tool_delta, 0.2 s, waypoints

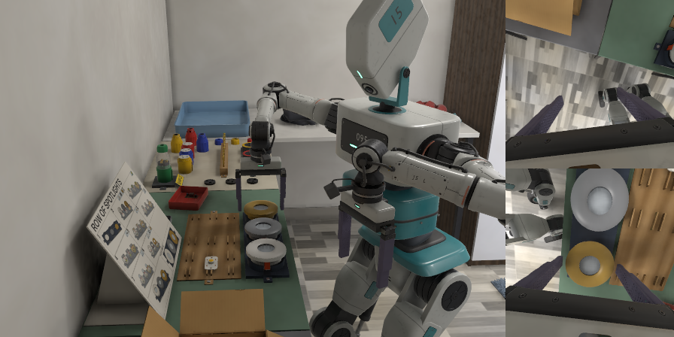R 17 716 1532, 0 100 0, -100 0 -3, 128. L 235 609 983, 0 100 0, -43 0 90, 128. Base. Camera 778, 0 36 93, 100 1 0

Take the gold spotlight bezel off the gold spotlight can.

R500500502500500500501 L500500500 B500500500
